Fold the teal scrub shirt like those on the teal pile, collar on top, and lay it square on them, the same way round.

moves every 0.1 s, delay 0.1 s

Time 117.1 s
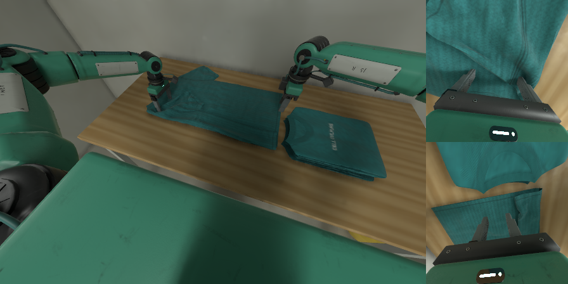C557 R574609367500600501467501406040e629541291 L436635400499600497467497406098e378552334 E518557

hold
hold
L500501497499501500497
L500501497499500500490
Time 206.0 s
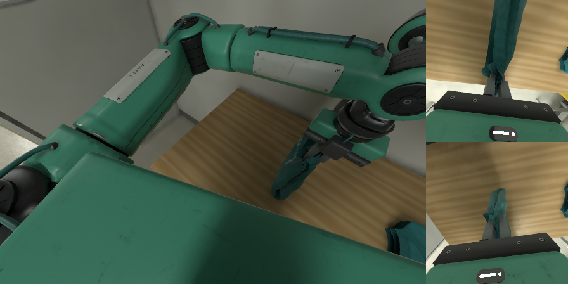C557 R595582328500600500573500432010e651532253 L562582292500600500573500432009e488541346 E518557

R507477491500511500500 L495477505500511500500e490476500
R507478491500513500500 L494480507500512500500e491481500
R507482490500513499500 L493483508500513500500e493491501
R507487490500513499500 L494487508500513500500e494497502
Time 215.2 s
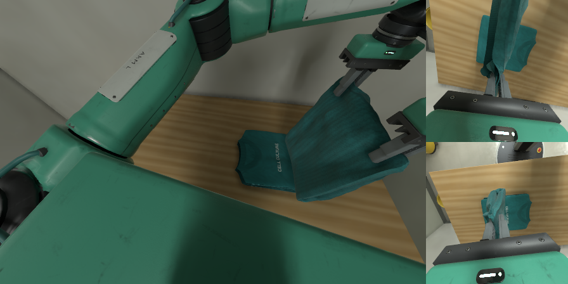C557 R583566284500600500400500508009e653521225 L587566333499600500400499507008e496529338 E518557

B497473476
B498481484
B499490492
hold
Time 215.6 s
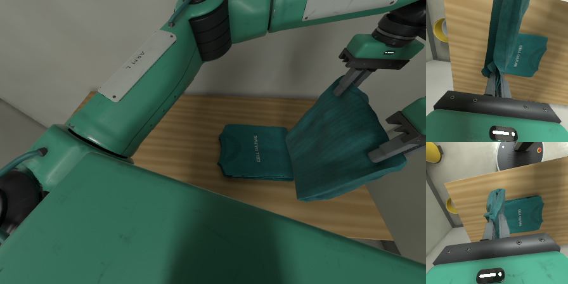C557 R582566284500600500400500508009e653521226 L587566334499600501400499507008e495529339 E518557

hold
hold
hold
hold
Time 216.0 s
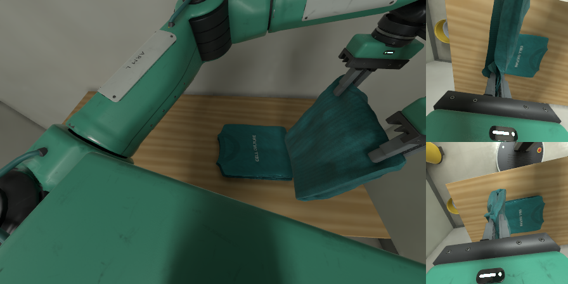C557 R583565284500600500400500508009e654521225 L588565333500600500400500507008e497529338 E518557

hold
hold
hold
hold
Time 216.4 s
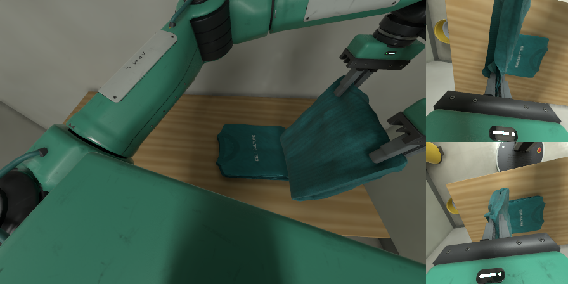C557 R583566284500600500400500508009e654521225 L588566333499600500400499507008e497529338 E518557

hold
hold
E499500
E483500
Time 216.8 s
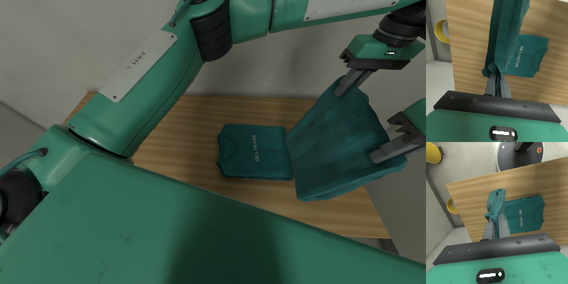C557 R583566284500600500400500508009e654521225 L588566333500600500400500507008e497529338 E518557

E455500
E424500
E405500
E406500
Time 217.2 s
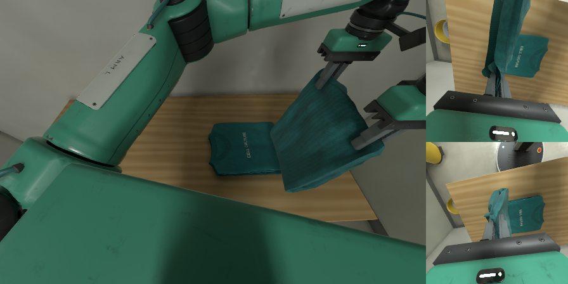C557 R575566295500600500400500494009e654521246 L573565345500600500400500493008e482529337 E510557

E429500
hold
hold
hold
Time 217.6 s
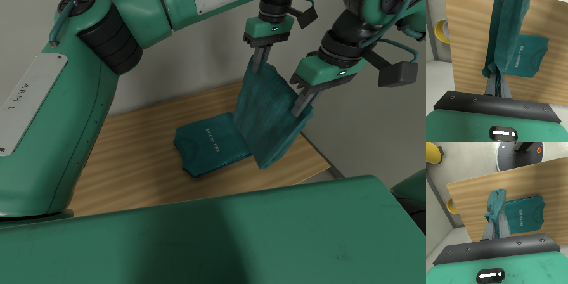C557 R552566316500600500408500462009e642521296 L533565362499600500408500461008e450529325 E491557

hold
hold
hold
hold
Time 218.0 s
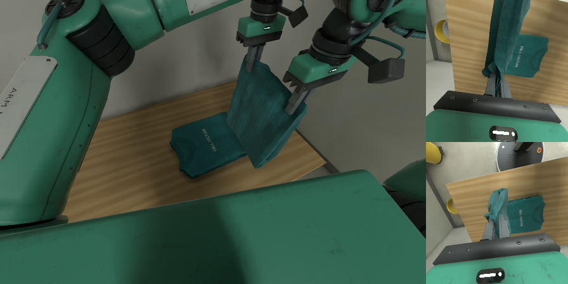C557 R550566317500600500408500460009e640521299 L531565363499600500409500459008e448529324 E490557

hold
hold
hold
hold
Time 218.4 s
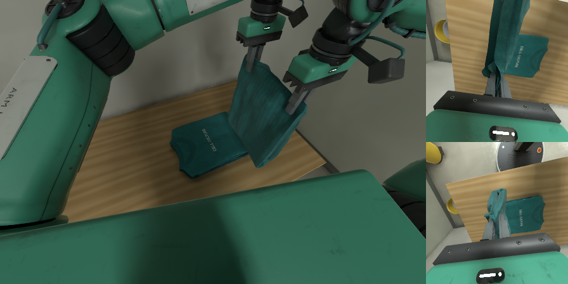C557 R550566317500600500408500460009e640521299 L531565363499600500409500459008e448529324 E490557

hold
hold
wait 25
R498499504501501499500 L498499504501501498500
R498499509501502497500 L497499509501502497500
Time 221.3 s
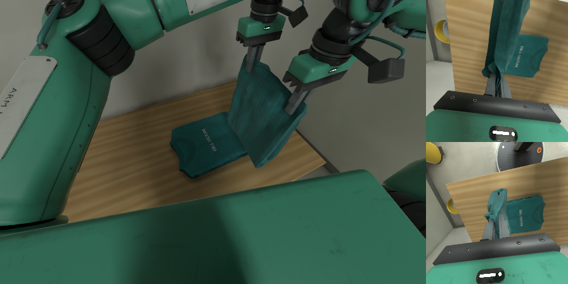C557 R550566317500600500408500460009e640521299 L531565363499600500409500459008e448529324 E490557

R497499513501501496500 L496499512501502496500
R497500513502500496500 L496500513502501496500
R497500514502500496500 L496500514503500496500
R498500514502500495500 L497500514503500495500
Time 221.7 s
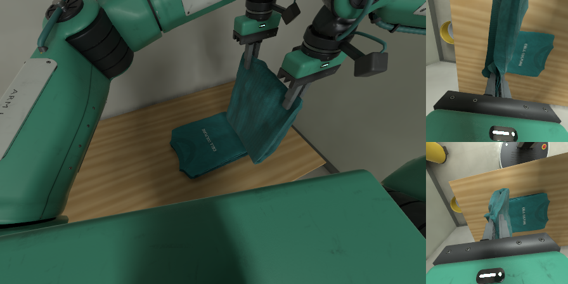C557 R549566322504600501408504461009e637519302 L530566367504600501408504461008e447531324 E490557

R498501514502500495500 L497500514502500495500
R497501515503500495500 L496500514502500494500
R498501515503500494500 L497501514503500494500
R498501514503500494500e488492509 L497502514503499494500
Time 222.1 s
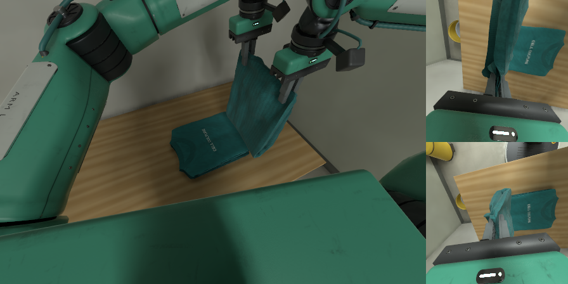C557 R549566328510599504409511460009e633517306 L529566374510599504409511461008e444533325 E490557

R498502513503500494500e488492508 L497502513503499494500
R498502513503500494500 L498501513503500494500
R498502512503500494500 L498502512504501494500e493505501
R499503511503500493500 L499503511504500493500
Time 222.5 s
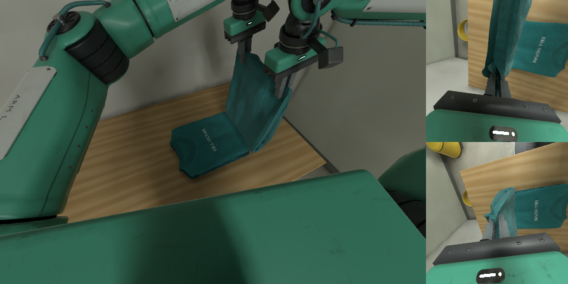C557 R548567336520598508411522461009e628513310 L528567381520598509411522460008e442536326 E490557

R499504510504500493500 L499504510503500493500
R499505509503500494500 L499505510503500494500
R499505509503500494500 L499505509503500494500
R500506508503500494500 L500505507503500494500
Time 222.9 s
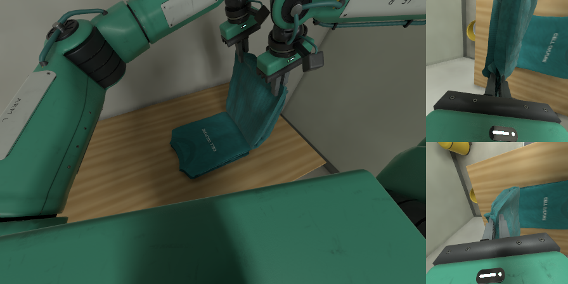C557 R548570341529595512413531462009e623512314 L528570386529595513413531462008e438539326 E490557

R500506506503500494500 L499505506503500494500
R500505505503500494500 L499505506503500494500
R499505504503500495500 L500505504502500494500
R499505504502500496500 L500504503502500495500
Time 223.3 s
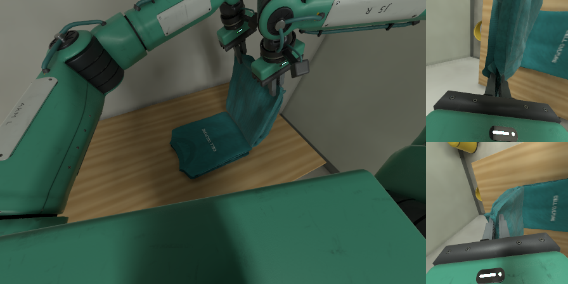C557 R548573344536592516416540463009e619511317 L528573389536592516416540463008e435543327 E490557

R500502502501500497500 L500502502
hold
hold
hold
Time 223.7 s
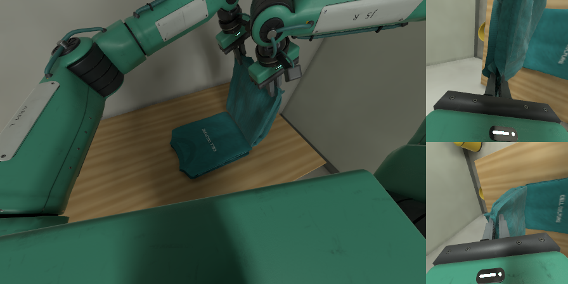C558 R549574346540590517418544463009e617510318 L529574391540590518418544464008e433545327 E490557

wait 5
R499499498
L499499498
R503502500 L503502500
R508505502 L507505502
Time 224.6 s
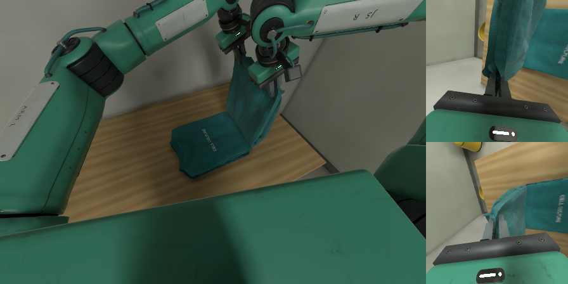C557 R549574346540590518418544463009e617510318 L529574391540590518418544464008e433545327 E490557

R511507503 L510507503
R510508503 L510507502
R507508502 L507508502501500499500
R505507501501500499500e504503499 L505508501
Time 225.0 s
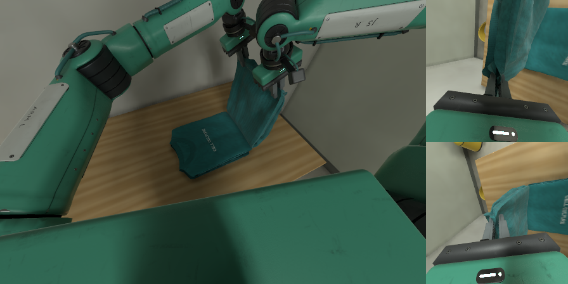C557 R552577347540590517418544463009e620513317 L532577392540590518418543464008e437547327 E490557

R504507500e502503500 L503508501
R503508500e502504501 L503507500
R500509499 L501507499
R497508498 L498508498
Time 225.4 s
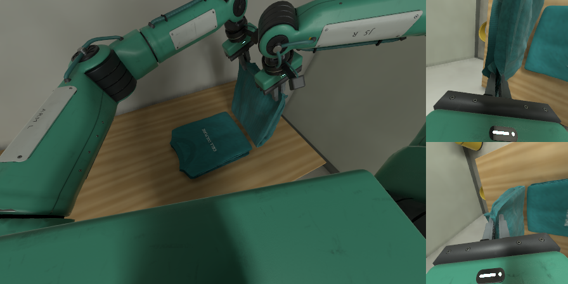C557 R555581348540590518418544464009e622515317 L534581393540590518418544464008e440549328 E490557

R494508496 L493508497
R491508495 L489509495e490503501
R488507494 L488507493e487504500
R487506493 L487505493e487506500
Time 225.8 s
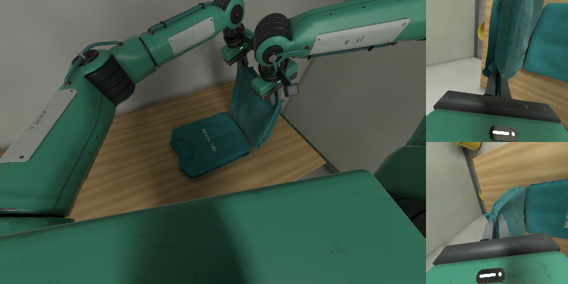C557 R553585347540590518418544464009e620516319 L533585393540590518418544464008e436551328 E490557

R486504492 L486504492e486505500
R485502492 L484502492
R482502491 L482502491500500499500
R480502490501500499500 L480502490
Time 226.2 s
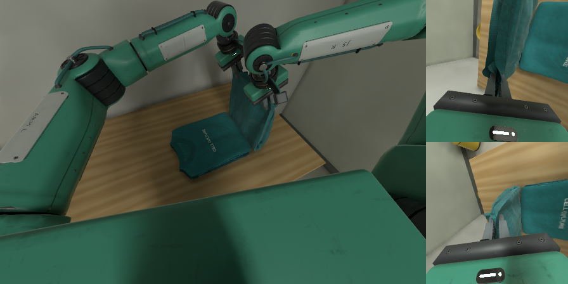C557 R547589345541590518418544464009e614515323 L527588390540590518418544464008e429553327 E490557

R479501490 L480501490501500498500
R479501490501501498500 L479501489
R480502490 L479502490
R480503490500500498500 L480502490501501498500
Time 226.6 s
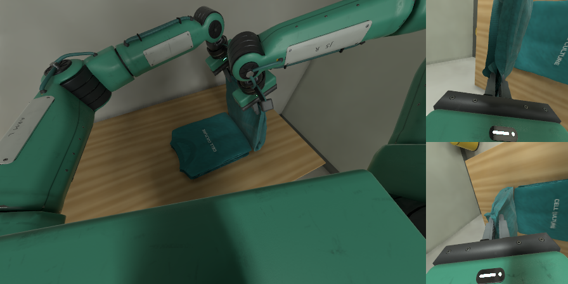C557 R539590341542589519419546464009e606513328 L519590386542589519419546464008e419556326 E490557

R481504490e475497508 L481504491
R482505491501500498500 L481506491501500498500e478505494
R482507491 L482508491e479506493
R482509491501500498500 L483509491501500498500e480509493
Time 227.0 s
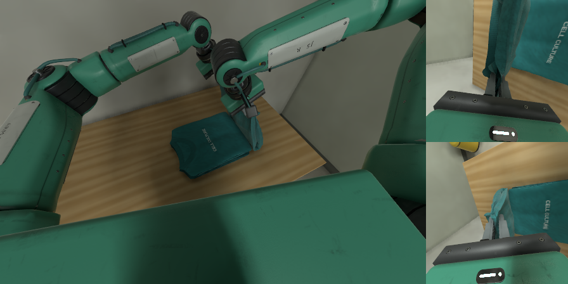C557 R533591338543588519419547464009e595511332 L513591384544588519420548465008e409557324 E490557

R483512492501500498500 L483512491501500497500
R484514492501500498500 L483514491
R483514492502500498500 L483513492501500498500
R484515491502500497500 L484515491501500498500
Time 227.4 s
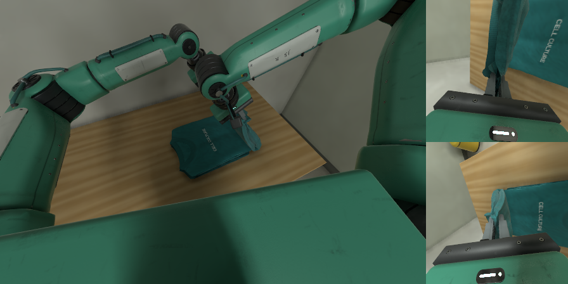C557 R525596335546586520421550465009e584512336 L505596380546586521421551465008e401561320 E490557

R485516492 L484515492501500497500
R485516492501500498500 L485516492501500497500
R485515493501500498500 L486515493501501497500
R486515493501500497500 L486515492501501498500
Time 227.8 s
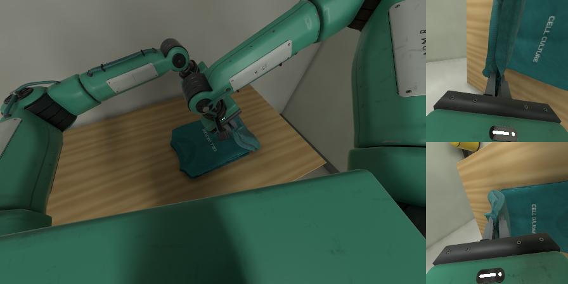C557 R518603332549584522423554466009e573516340 L498603377549584522423554466008e393567316 E490557

R487515493501500497500 L486514493501500498500
R487514493501500498500 L487514493501500498500
R487513493501500498500 L488514493501500498500
R488513493 L488514493501500498500
